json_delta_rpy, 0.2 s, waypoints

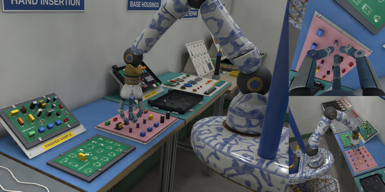R 472 144 55, 0 0 -100, 98 22 0, 17, tips 0 -17 147, 15 8 147, -15 8 147. Base. Camera -248 958 510, 60 -74 -31, -77 -64 5

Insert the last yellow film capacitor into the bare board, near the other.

{"arm": {"position": {"x": 14.9, "y": -150.4, "z": -5.0}, "rotation": {"roll": -0.1, "pitch": 0.1, "yaw": -29.9}, "thumb": {"thumb_x": 0.0, "thumb_y": 0.7, "thumb_z": 0.0}, "index": {"index_x": 0.1, "index_y": 0.0, "index_z": 0.0}, "middle": {"middle_x": -0.1, "middle_y": 0.0, "middle_z": 0.0}}}
